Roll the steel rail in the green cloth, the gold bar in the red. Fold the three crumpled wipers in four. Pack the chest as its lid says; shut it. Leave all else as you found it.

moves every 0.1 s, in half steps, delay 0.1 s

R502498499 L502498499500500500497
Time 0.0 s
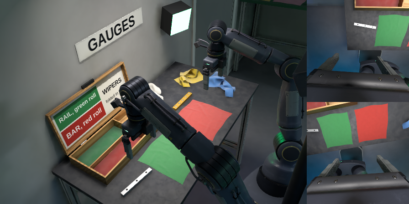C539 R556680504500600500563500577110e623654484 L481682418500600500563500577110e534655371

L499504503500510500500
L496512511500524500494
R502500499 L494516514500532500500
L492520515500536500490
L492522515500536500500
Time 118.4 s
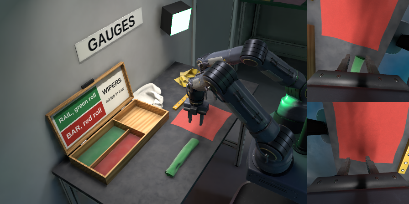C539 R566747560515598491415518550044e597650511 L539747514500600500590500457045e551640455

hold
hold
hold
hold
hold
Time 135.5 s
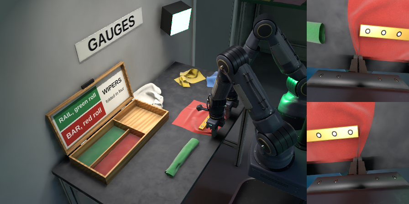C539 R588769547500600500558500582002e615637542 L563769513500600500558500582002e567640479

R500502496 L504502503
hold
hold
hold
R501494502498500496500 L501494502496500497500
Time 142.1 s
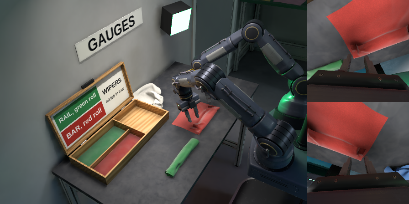C539 R566754567526595482514515598036e610650560 L539754529526595481586485548037e547656478

R504496489497470513500 L511496499513528503500
R504498491500470513500 L512496501513528503500
R504498491499470512500 L511498499513528503500
R504498491499472512500 L511498499511528504500
R504502491499472512500 L511500499509528504500
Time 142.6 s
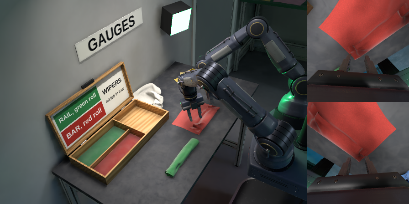C539 R567753565519597487482516597039e615646561 L542753529519597487597484519040e548652474

R504502489501472511500 L511502499510528506500
R504504489501470511500 L511504499512530505500
R503504487501468511500 L512506501511530504500
R503506487501470511500 L513508503509530504500
R503508487503470510500 L512508501507530505500
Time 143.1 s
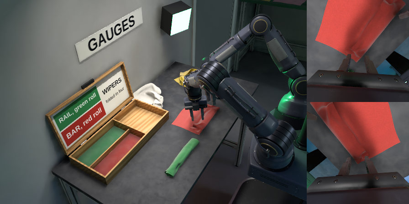C539 R567754562512599492454512588039e618644561 L545755529512599492599488490040e548650471

R504510487503470510500 L513508500507530505500
R504508487502470508500 L512508501507530505500
R503510487504472507500 L513508503507530505500
R501510488504474507500 L513510503505528506500e495504498
R503510487504474507500 L512510501505526506500e496504500
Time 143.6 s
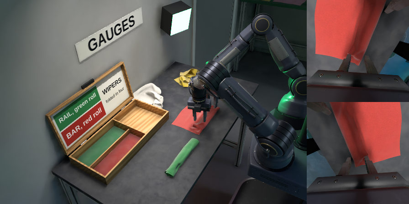C539 R568758559505600497431506572039e619642561 L548757530505600497592494462040e549650471

R503510487504476507500 L512510501504524504500
R501508488503478505500 L512508501504522504500
R502508490502480504500 L509508500504520504500
R502504495502488504500 L504504500
hold
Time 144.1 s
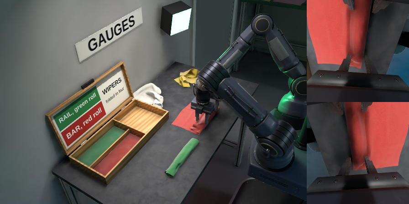C539 R568760556501600500418501557039e619642561 L550760530500600500583500444040e549650471

L502500499500500500500
hold
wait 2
R502508499 L502508499
R502516499 L502516499
R502524499 L502522499
